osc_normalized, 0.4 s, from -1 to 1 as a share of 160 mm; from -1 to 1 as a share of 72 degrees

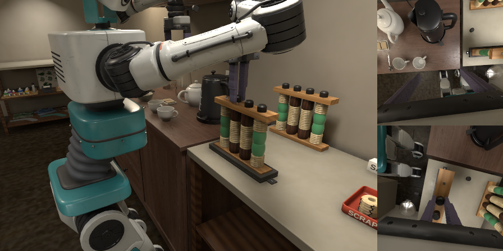R 416 -199 224, 0 0 -100, 100 1 0, 27. L 400 141 314, 0 0 -100, 0 -100 0, 128. Base. Camera -153 -771 443, 51 78 -37, 83 -56 -2

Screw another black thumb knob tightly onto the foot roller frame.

[0.000, 0.000, 0.000, 0.001, -0.002, -0.698, 1.00, 0.000, 0.000, 0.000, 0.000, 0.000, 0.000, -1.00, 0.000, 0.000, 0.000]
